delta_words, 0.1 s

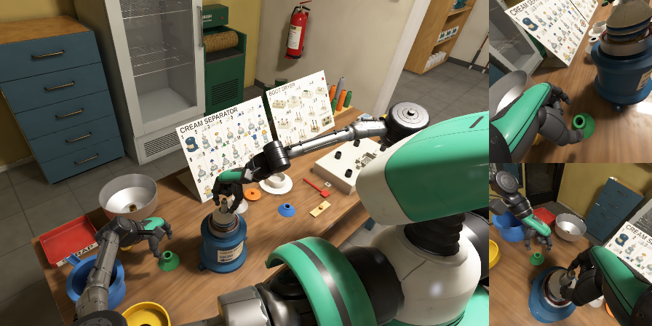R -20 628 566, -15 96 -22, -83 0 56, 19, tips 15 23 124, 16 70 125, 6 44 67, -10 41 60, -21 40 54. L -194 770 523, 25 97 -4, -15 0 -99, 37, tips 15 -11 125, 15 -82 125, 6 -43 74, -10 -40 66, -21 -39 59. Camera 1586, 4 64 77, 100 -6 0

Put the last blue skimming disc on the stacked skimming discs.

R up 31 away 1 tipaway 0 open 12t500490500i500509500m500499504r500499503l500500502 L right 0 close 1t500499500i500500500m500500500r500500500l499500500
